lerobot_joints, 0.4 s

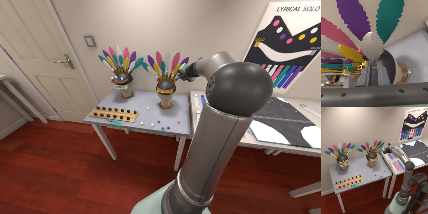R joints 67 12 29 99 51 29 -22, 571 -325 304, 84 -10 -54, -47 -62 -62, 12. Torso joints 331. Base. Head -27 40. Camera 8 112 612, 68 -35 -64, -45 -89 0
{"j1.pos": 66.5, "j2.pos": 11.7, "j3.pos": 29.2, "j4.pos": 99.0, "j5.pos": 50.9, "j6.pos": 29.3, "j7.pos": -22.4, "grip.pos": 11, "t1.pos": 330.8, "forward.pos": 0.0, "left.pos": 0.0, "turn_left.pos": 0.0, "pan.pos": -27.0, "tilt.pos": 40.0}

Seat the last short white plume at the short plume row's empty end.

{"j1.pos": 65.8, "j2.pos": 13.8, "j3.pos": 28.9, "j4.pos": 96.9, "j5.pos": 50.0, "j6.pos": 28.0, "j7.pos": -23.3, "grip.pos": 0, "t1.pos": 330.8, "forward.pos": 0.0, "left.pos": 0.0, "turn_left.pos": 0.0, "pan.pos": -27.1, "tilt.pos": 40.0}
